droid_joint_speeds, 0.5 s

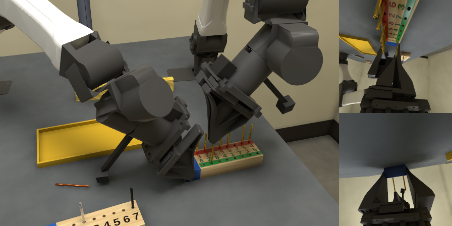R joints 44 57 55 33 51 -41, 427 175 16, -12 77 -63, -99 -15 0, 50. L joints -1 19 95 59 49 -81, 435 226 83, 10 -66 -74, 99 14 1, 2. Camera 900 81 461, -82 12 -56, 15 99 0

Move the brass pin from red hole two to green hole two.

[0.00, 0.00, 0.00, 0.00, 0.00, 0.00, 0.47, 0.01, 0.02, 0.06, -0.10, 0.02, 0.10, 1.00]
